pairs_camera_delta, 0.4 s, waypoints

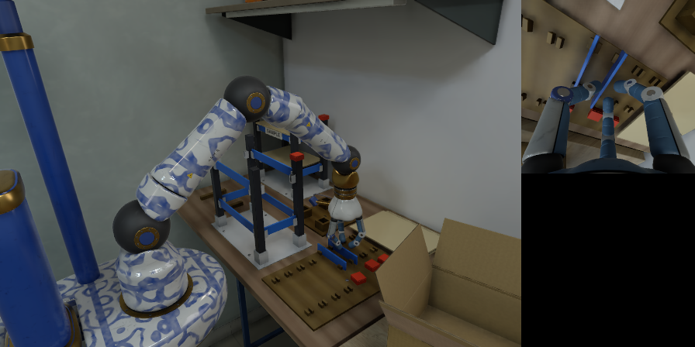R 237 194 1040, 8 91 40, 84 -27 46, 22, tips 0 -19 147, 16 9 146, -16 10 146. Base. Camera 649, -7 -92 -40

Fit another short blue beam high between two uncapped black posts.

position x=-1 y=+19 z=+9 grip=+1 thumb thumb_x=+0 thumb_y=-1 thumb_z=-1 index index_x=+0 index_y=+0 index_z=+0 middle middle_x=+0 middle_y=+0 middle_z=+0 | base forward=+0 left=+0 turn_left=+0.0
